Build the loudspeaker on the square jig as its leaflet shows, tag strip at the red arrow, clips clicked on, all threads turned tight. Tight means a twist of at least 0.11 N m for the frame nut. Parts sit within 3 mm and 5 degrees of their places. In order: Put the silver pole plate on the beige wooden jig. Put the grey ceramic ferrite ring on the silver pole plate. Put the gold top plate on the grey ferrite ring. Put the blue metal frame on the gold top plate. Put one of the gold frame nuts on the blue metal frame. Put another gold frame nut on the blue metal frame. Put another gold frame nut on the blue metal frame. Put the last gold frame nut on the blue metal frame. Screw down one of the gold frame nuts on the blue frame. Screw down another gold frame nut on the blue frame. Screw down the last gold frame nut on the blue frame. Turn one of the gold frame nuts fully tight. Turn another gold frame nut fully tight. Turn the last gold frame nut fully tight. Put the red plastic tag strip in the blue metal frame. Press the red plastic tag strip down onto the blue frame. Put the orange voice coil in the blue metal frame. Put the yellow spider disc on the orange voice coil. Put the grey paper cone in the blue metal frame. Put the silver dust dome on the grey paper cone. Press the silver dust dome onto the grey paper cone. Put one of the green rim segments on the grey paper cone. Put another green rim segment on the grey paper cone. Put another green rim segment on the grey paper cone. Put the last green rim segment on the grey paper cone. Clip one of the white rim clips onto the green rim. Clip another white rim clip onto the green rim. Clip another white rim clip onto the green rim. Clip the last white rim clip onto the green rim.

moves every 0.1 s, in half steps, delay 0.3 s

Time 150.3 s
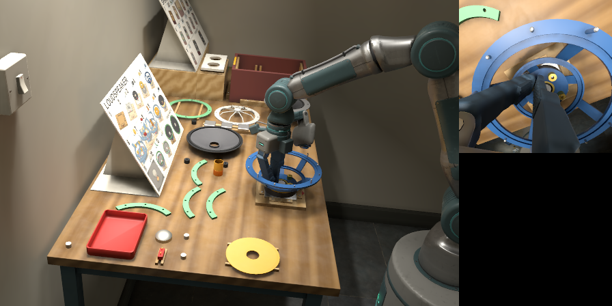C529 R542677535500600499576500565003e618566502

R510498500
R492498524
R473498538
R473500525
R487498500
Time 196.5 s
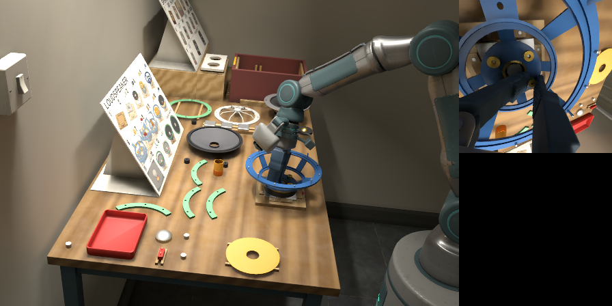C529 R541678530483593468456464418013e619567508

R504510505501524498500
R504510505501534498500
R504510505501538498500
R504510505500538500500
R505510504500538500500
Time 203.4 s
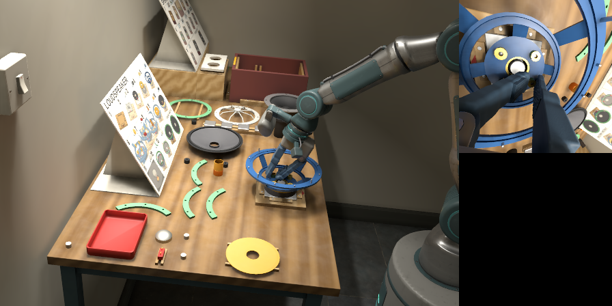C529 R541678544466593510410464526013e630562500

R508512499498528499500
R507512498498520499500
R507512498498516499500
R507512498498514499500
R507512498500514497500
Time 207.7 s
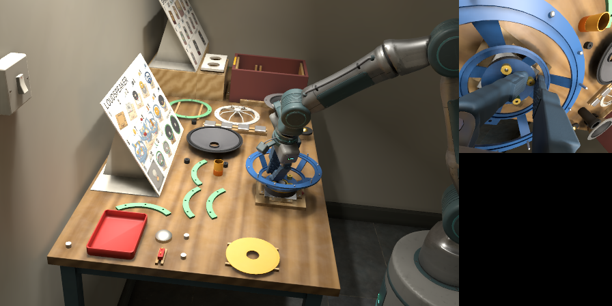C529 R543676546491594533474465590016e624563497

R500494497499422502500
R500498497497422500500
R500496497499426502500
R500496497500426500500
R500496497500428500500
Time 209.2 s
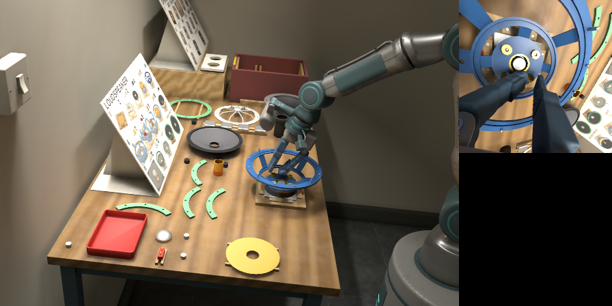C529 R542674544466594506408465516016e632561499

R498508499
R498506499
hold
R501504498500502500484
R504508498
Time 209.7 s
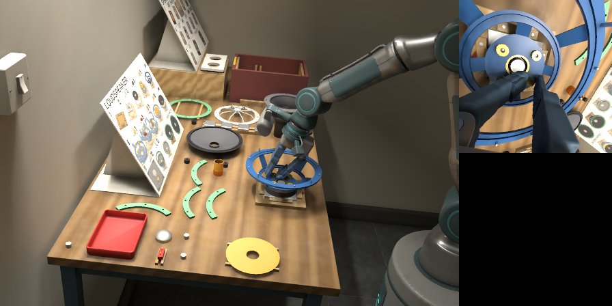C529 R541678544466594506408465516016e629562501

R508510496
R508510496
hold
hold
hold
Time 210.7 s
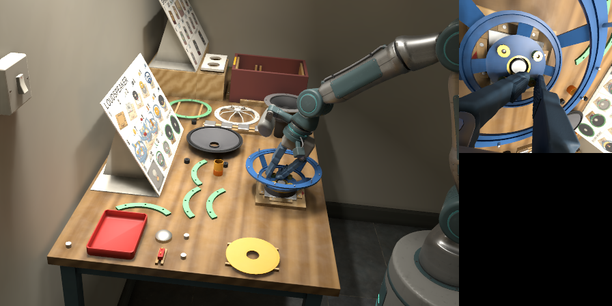C529 R541678544465593507408464516013e630562501

R508512499498536499500
R508512499498528499500
R507512498498520499500
R508512496498516499500
R501498498500494500500
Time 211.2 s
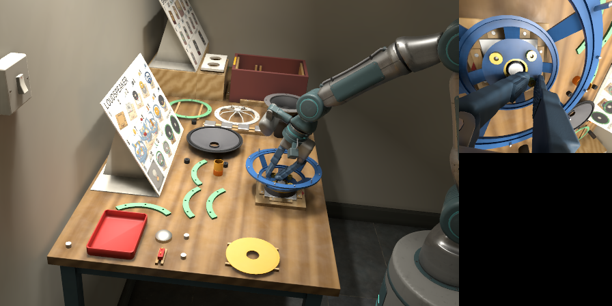C529 R541678545467593515414464537013e630562499

hold
hold
hold
hold
R504506501500516500500
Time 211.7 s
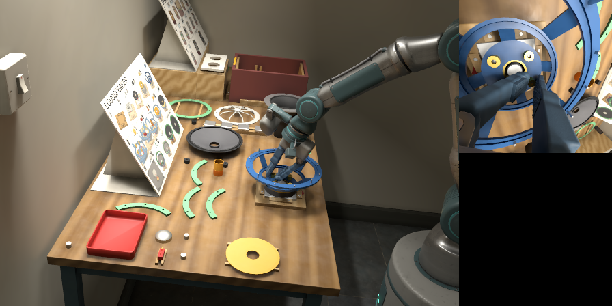C529 R541678545468593516416464541013e630562499

R507512501501530498500
R507514501500538497500
R508514499498538499500
R506514499498538499500
R506514499500538497500
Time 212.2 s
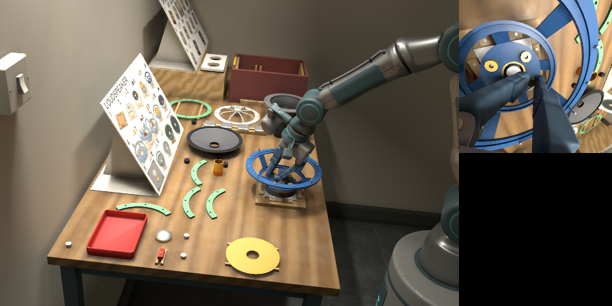C529 R542678545470593521423464552013e630562498

R506514499500538497500
R506514499498540499500
R506514499498540499500
R506514499500536500500
R506514499500522500500
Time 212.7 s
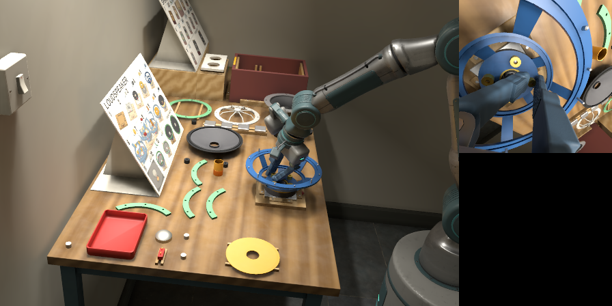C529 R542678546479593529445464576013e627562497

hold
hold
R503508500498502499510
R502502501498502499503
hold
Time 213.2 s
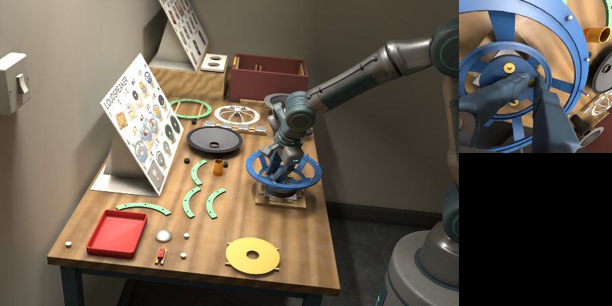C529 R542678546485593533462464585013e624563497

hold
R500502500
hold
hold
hold
R502498501
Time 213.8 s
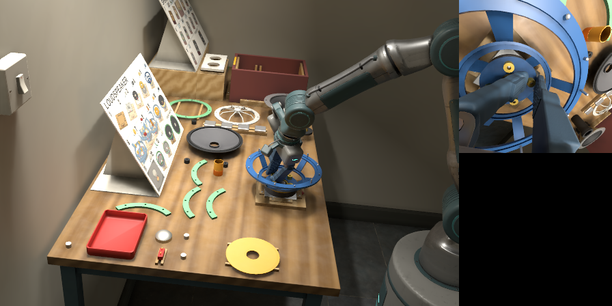C529 R542678546486594532462465586015e624563497

R501490498
R502480497
R505468494
R501458498
R499454504
R499470504
hold
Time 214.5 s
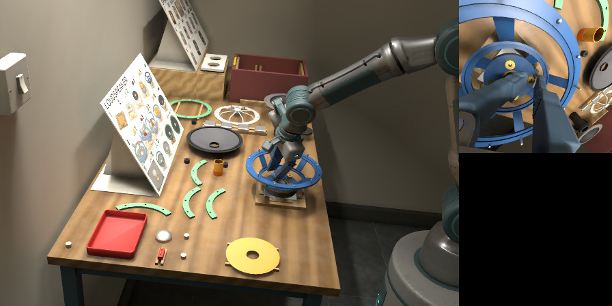C529 R543674545486594532462465586016e626562496

hold
hold
R501500498500474500503
R502502497499448502500
R504504495499436502500
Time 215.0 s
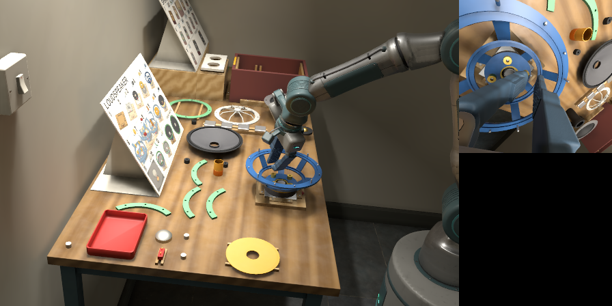C529 R542669546486594532462465586016e629562495

R502504494499432502500
R501506496499430502500
R502506494499430502500
R502504494500432500500
R503502492500440500500
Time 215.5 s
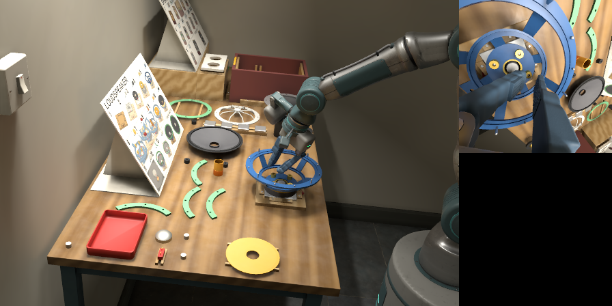C529 R542670545472594521425465557019e633561496

R504500495499464502500
R501500498
R501500498500498500500
R501498498
R501498498500500500497
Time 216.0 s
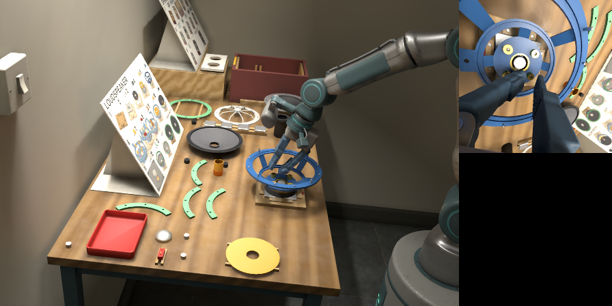C529 R543671544465593506408465516019e634561498

R497510500
R493522499501500498500
R493522499
R496514499
R500510500
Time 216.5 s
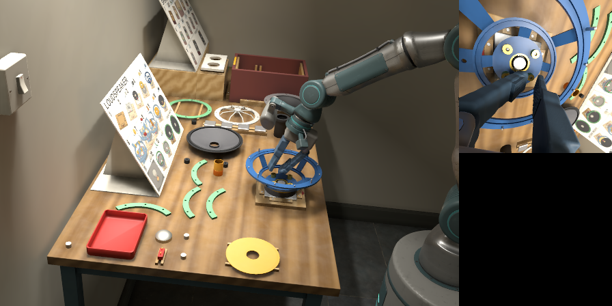C529 R542673544465594506408465516016e633561499

R498508499
R498508499
R498506499
hold
R500504500500500500484
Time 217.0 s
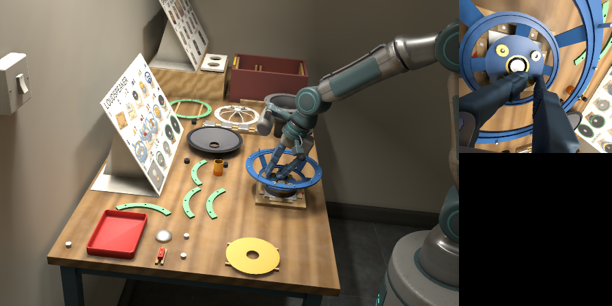C529 R541678544466594506408465516016e630562501

R506506499
R510506497
hold
R507506498
hold
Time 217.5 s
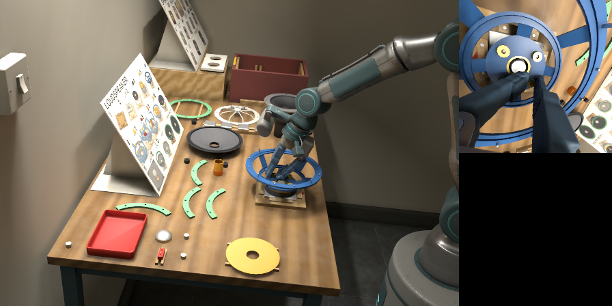C529 R541678544466594506407466516014e629562501

hold
R508504499498514499500
R507502501498530499500
R507502501501538498500
R507504501501538498500
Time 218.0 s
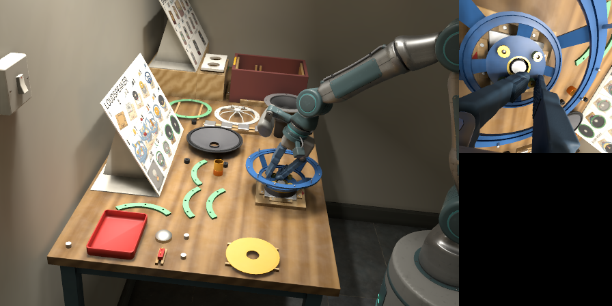C529 R541678544465594507408465517013e630562501

R506504499500538500500
R506504499500538500500
R506504499498540499500
R506504499498540499500
R507504501500538500500
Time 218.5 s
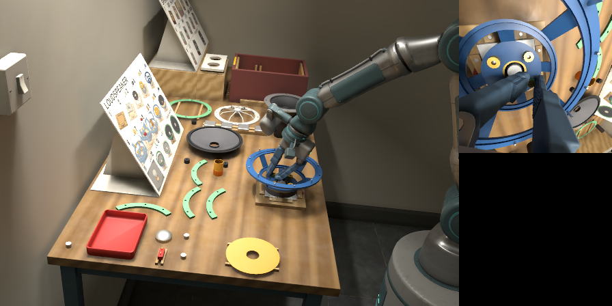C529 R542678545469593518419465546013e630562498

R507504501500538500500
R506504499498538499500
R506504499500536497500
R506506499500528500500
R504506498500520500500
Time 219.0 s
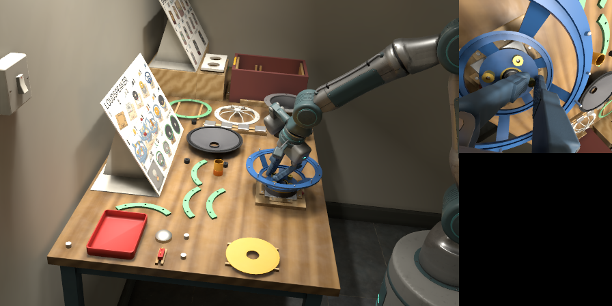C529 R542678545477594527439465571012e628562497

R504506498498516499500
R504506498498514499500
R504506498500514500500
R504506498500516500500
R507506498498524499500
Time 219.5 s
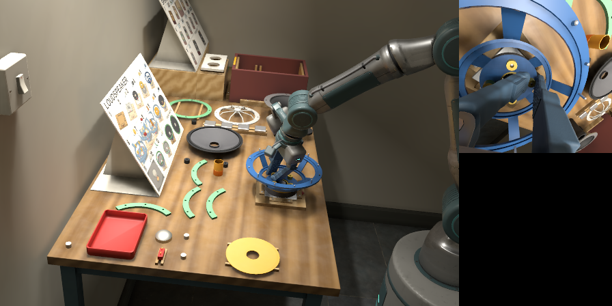C529 R542678545483594531455465582012e626563497

R507506498498530499500
R505506496500522500500
R504506498
R504506498498502499500
hold
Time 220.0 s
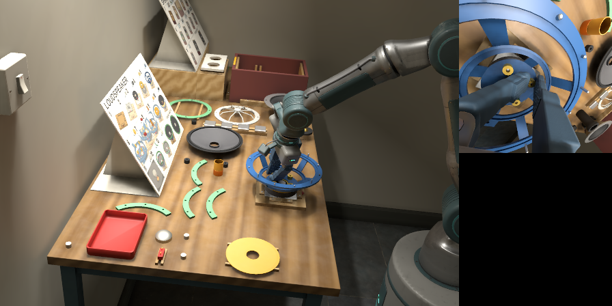C529 R543678546489594534472465589012e623564497

hold
R504502498498500499510
R503500500498500499504
hold
hold
hold
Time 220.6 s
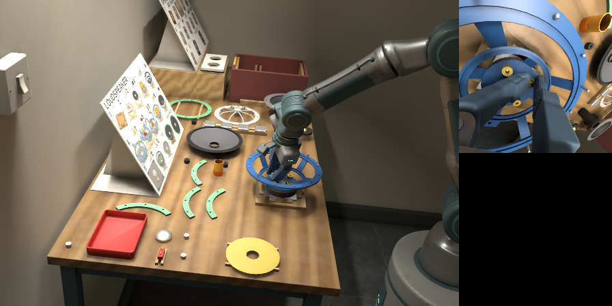C529 R543678546490594534473465590012e623564497

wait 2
R503494500
R502488497
R502476494
R503470492500496500503
R502472494500474500503
R501480496500448500503
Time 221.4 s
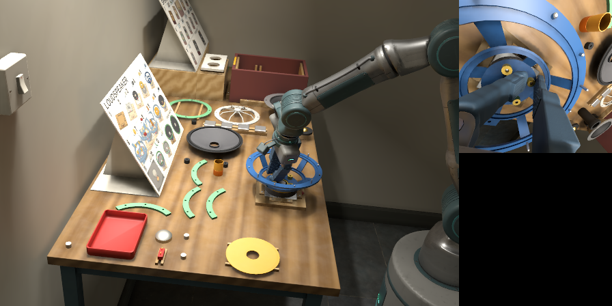C529 R543677546490594533473465590016e623564497

R500488497499432502500
R500494497497424500500
R500498497497422500500
R498498499499424502500
R500498497499426502500
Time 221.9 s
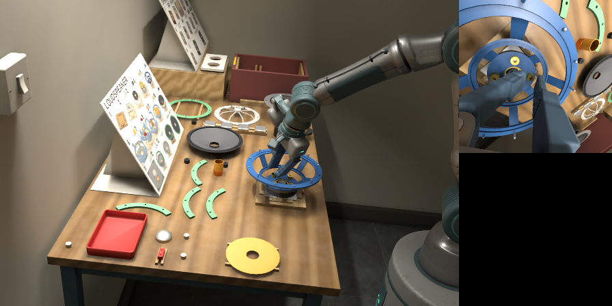C529 R543672544480594529445465576019e631561495

R501498496499428502500
R500498497499452502500
R501496498502480501500
hold
R501498498500500500500
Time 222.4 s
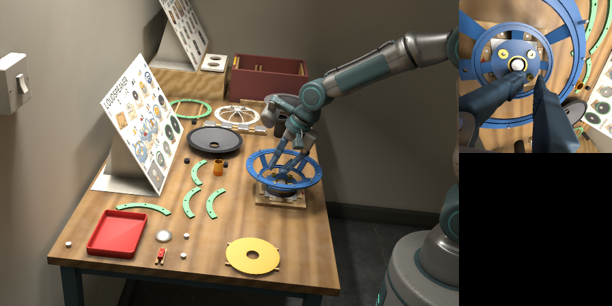C529 R542672544467594509409466524019e634561498

R500500500500500500497
R499510502500502500500
R497522500497504500500
R496524502
R499516502
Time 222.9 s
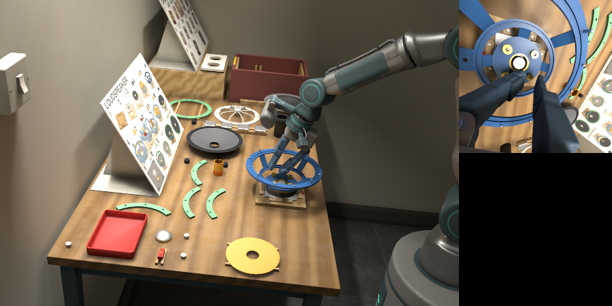C529 R542672544466594506407465515019e634561498

R498510499
R498508499
R497508500
R498508499
hold
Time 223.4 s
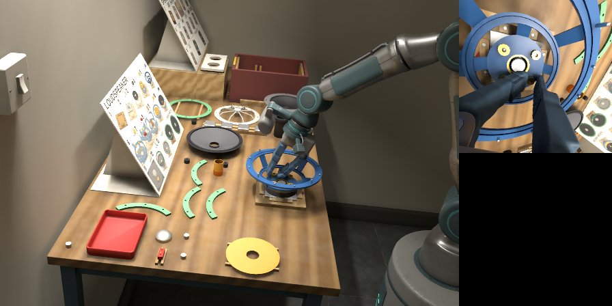C529 R541677544466594505408465517016e630562501

R498504499500500500484
R504508498
R508512496
R510510497
hold
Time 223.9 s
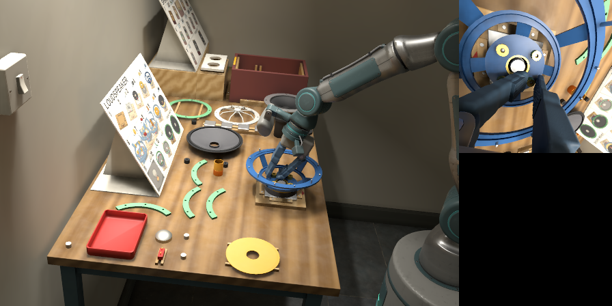C529 R541678544466594506408466517016e629562501

hold
R508512499498516499500
R508512499500530497500
R508512499500538497500
R508512499498540499500
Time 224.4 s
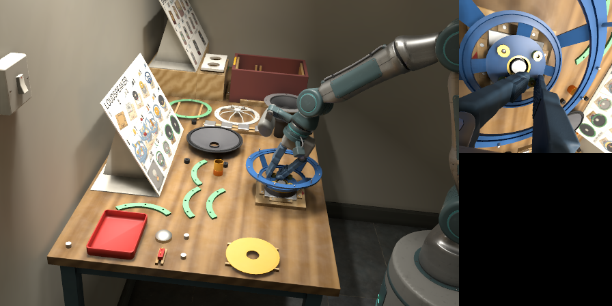C529 R541678544465593506408464517013e630562501

R508512499498538499500
R508512499500538497500
R508512499500540497500
R510512497498540499500
R510512497498538499500
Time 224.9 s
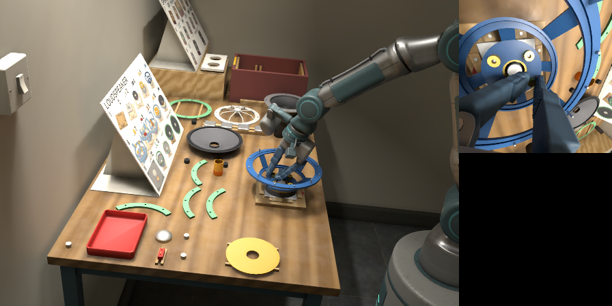C529 R542678545469593517418464545013e630562499

R508512499500538497500
R508512499500538497500
R508512499498538499500
R508512499498538499500
R510512497500540497500
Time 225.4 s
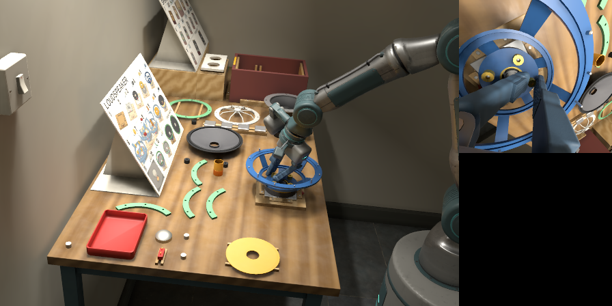C529 R542678546476594526438465570013e628562497

R510512497500540497500
R508512496500536497500
R507512498498522499500
R505512496
R505512496500502500500
